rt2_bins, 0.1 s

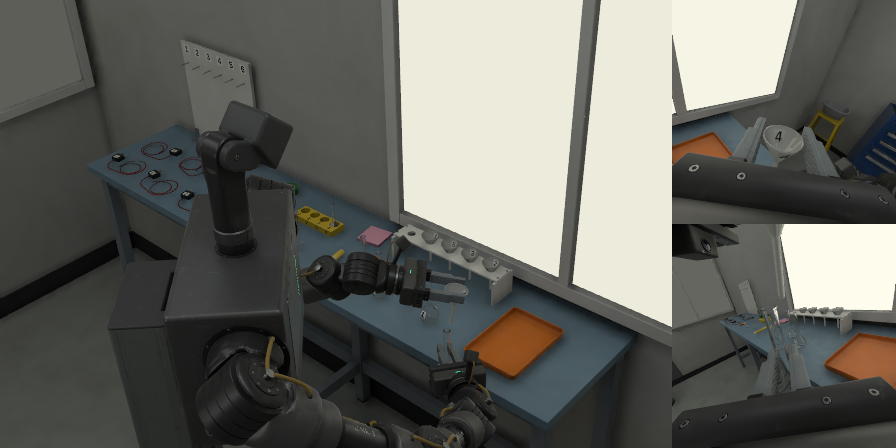R 420 288 162, -14 99 -5, 99 14 0, 13. L 449 298 316, 97 -14 -18, -13 -99 4, 48. Camera 255 -1167 1444, -3 84 -54, 100 -1 -7

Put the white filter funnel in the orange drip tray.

0 128 128 128 128 128 128 236 136 135 118 127 140 134 154
